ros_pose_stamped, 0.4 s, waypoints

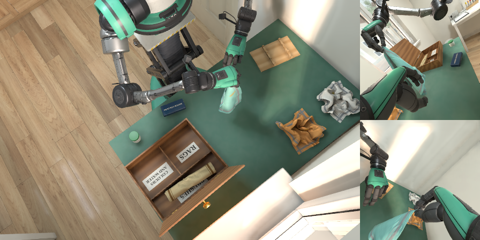R 486 13 1159, 10 33 -94, 23 91 34, 0, tips 15 39 126, 24 50 125, 8 50 126, -10 43 56, -22 42 51. L 348 115 989, 18 -28 -94, -47 82 -34, 36, tips 15 -22 124, 24 -72 125, 6 -72 125, -10 -40 66, -21 -39 60. Base. Camera 867 -359 2203, -34 11 -93, 58 80 -12
right_pose: {position: {x: 0.4865, y: 0.0128, z: 1.1592}, orientation: {x: 0.124, y: 0.977, z: 0.173, w: 0.031}}
right_gripper: {position: 0.0000}
right_thumb: {thumb_x: 0.0152, thumb_y: 0.0394, thumb_z: 0.1256}
right_index: {index_x: 0.0237, index_y: 0.0501, index_z: 0.1250}
right_middle: {middle_x: 0.0084, middle_y: 0.0498, middle_z: 0.1263}
right_ring: {ring_x: -0.0100, ring_y: 0.0426, ring_z: 0.0556}
right_little: {little_x: -0.0219, little_y: 0.0421, little_z: 0.0508}
left_pose: {position: {x: 0.3482, y: 0.1147, z: 0.9887}, orientation: {x: -0.256, y: 0.951, z: -0.164, w: 0.052}}
left_gripper: {position: 0.0359}
left_thumb: {thumb_x: 0.0148, thumb_y: -0.0216, thumb_z: 0.1243}
left_index: {index_x: 0.0241, index_y: -0.0725, index_z: 0.1254}
left_middle: {middle_x: 0.0063, middle_y: -0.0725, middle_z: 0.1253}
left_ring: {ring_x: -0.0102, ring_y: -0.0402, ring_z: 0.0663}
left_little: {little_x: -0.0214, little_y: -0.0392, little_z: 0.0595}
base: {forward: 0.0000, left: 0.0000, turn_left: 0.000}

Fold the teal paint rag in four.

right_pose: {position: {x: 0.4952, y: 0.0137, z: 1.1590}, orientation: {x: 0.124, y: 0.977, z: 0.173, w: 0.031}}
right_thumb: {thumb_x: 0.0171, thumb_y: 0.0621, thumb_z: 0.1168}
right_index: {index_x: 0.0214, index_y: 0.0422, index_z: 0.1217}
right_middle: {middle_x: 0.0050, middle_y: 0.0382, middle_z: 0.1204}
right_ring: {ring_x: -0.0101, ring_y: 0.0429, ring_z: 0.0552}
right_little: {little_x: -0.0215, little_y: 0.0421, little_z: 0.0508}
left_pose: {position: {x: 0.3483, y: 0.1148, z: 0.9889}, orientation: {x: -0.256, y: 0.951, z: -0.164, w: 0.052}}
left_gripper: {position: 0.0361}
left_thumb: {thumb_x: 0.0150, thumb_y: -0.0210, thumb_z: 0.1243}
left_middle: {middle_x: 0.0063, middle_y: -0.0719, middle_z: 0.1253}
left_ring: {ring_x: -0.0103, ring_y: -0.0403, ring_z: 0.0663}
left_little: {little_x: -0.0211, little_y: -0.0391, little_z: 0.0595}
base: {forward: -0.0069, left: -0.0004, turn_left: 0.000}
